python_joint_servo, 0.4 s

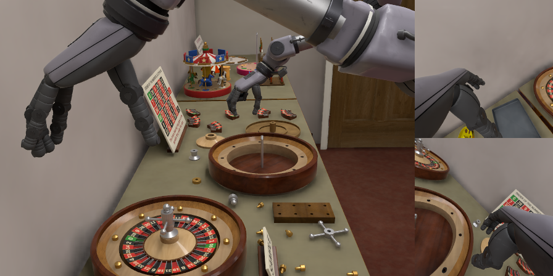R joints -10 32 83 54 -35 -31, 414 -455 157, 10 2 -99, 97 24 10, 55, tips 15 12 125, 24 82 125, 5 82 125, -11 40 66, -27 38 59. L joints 26 25 93 25 -81 1, 593 426 425, 0 0 -100, -100 0 0, 96, tips 15 12 123, 26 -105 124, 5 -106 125, -16 -106 122, -40 -102 103. Torso joints 740. Base. Camera 434 841 592, 8 -92 -38, -100 -7 -5
right.servo_j([-0.176, 0.563, 1.456, 0.941, -0.607, -0.535])
right.gripper.move(0.055)
right.move_thumb(0.015, 0.012, 0.125)
right.move_index(0.024, 0.082, 0.125)
right.move_middle(0.005, 0.082, 0.125)
right.move_ring(-0.011, 0.040, 0.066)
right.move_little(-0.027, 0.038, 0.059)
left.servo_j([0.450, 0.445, 1.622, 0.442, -1.421, 0.023])
left.gripper.move(0.096)
left.move_thumb(0.015, 0.012, 0.123)
left.move_index(0.026, -0.105, 0.124)
left.move_middle(0.005, -0.106, 0.125)
left.move_ring(-0.016, -0.106, 0.122)
left.move_little(-0.040, -0.102, 0.103)
torso.move(0.740)
base.move(0.000, 0.000, 0.000)

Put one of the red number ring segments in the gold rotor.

right.servo_j([-0.174, 0.565, 1.455, 0.945, -0.607, -0.536])
right.move_index(0.023, 0.082, 0.125)
right.move_little(-0.027, 0.038, 0.060)
left.servo_j([0.451, 0.442, 1.621, 0.439, -1.422, 0.022])
base.move(0.012, -0.086, 0.038)
